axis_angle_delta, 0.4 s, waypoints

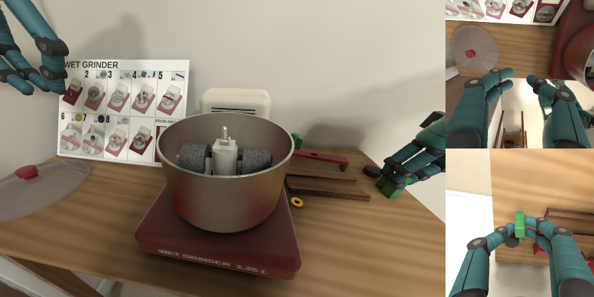R 412 -395 54, 14 0 -99, 0 100 0, 14, tips 0 -16 146, 12 15 147, -12 16 147. L 438 243 244, 1 0 -100, -21 -98 0, 22, tips 0 20 146, 12 -19 147, -12 -19 146. Base. Head -2 32. Camera 197 -4 275, 85 -4 -53, -4 -100 0

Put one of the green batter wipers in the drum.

right position: 0.1 0.0 1.4; gripper: 0.0; thumb: 0.0 2.1 -0.9; index: 0.0 -1.6 -0.6; middle: 0.0 -1.7 -0.7
left position: 0.0 0.0 0.0; gripper: 2.2; thumb: 0.0 0.1 0.0; index: 0.0 0.0 0.0; middle: 0.0 0.0 0.0
base: 0.0 0.0 0.0
